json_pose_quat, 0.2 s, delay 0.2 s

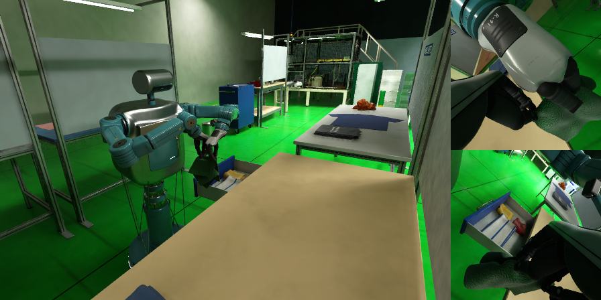R 439 10 1010, -1 -1 -100, -2 100 -1, 2, tips 15 34 124, 21 50 125, 8 51 125. L 513 2 1010, 0 0 -100, -11 99 0, 0, tips 16 -34 124, 21 -48 125, 4 -45 124. Base. Camera 1221 -792 1435, -59 74 -34, 79 61 -3
{"right": {"position": [0.439, 0.010, 1.010], "rotation": [0.003, 0.007, -1.000, 0.005], "gripper": 0.002, "thumb": [0.015, 0.034, 0.124], "index": [0.021, 0.050, 0.125], "middle": [0.008, 0.051, 0.125]}, "left": {"position": [0.513, 0.002, 1.010], "rotation": [0.000, 0.054, -0.999, 0.001], "gripper": 0.000, "thumb": [0.016, -0.034, 0.124], "index": [0.021, -0.048, 0.125], "middle": [0.004, -0.045, 0.124]}, "base": [0.000, 0.000, 0.000]}

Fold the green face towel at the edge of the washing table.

{"right": {"position": [0.441, 0.008, 1.009], "rotation": [0.005, 0.007, -1.000, 0.003], "gripper": 0.000, "thumb": [0.020, 0.073, 0.105], "index": [0.018, 0.025, 0.111], "middle": [0.005, 0.039, 0.118]}, "left": {"position": [0.514, 0.000, 1.009], "rotation": [0.001, 0.054, -0.999, -0.001], "thumb": [0.020, -0.072, 0.105], "index": [0.017, -0.022, 0.110], "middle": [0.005, -0.034, 0.117]}, "base": [-0.005, 0.026, 0.000]}
